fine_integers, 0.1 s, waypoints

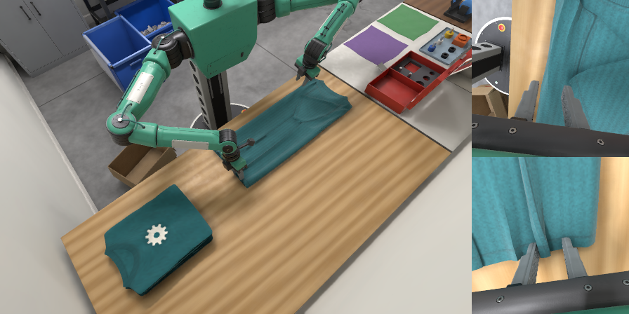R 583 -254 840, 21 3 -98, 97 11 21, 32. L 374 255 913, -21 -2 -98, 97 9 -21, 32. Base. Camera 1074 -505 1900, -46 23 -86, 55 83 -7
58308,-25359,83976,19969,22302,2402,3165,37362,25494,91335,-20149,-22147,2367,3162,0,0,0

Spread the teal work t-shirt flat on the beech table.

58598,-25294,83890,19899,22240,2570,3173,37370,25490,91334,-20148,-22147,2369,3162,2,-7,-3
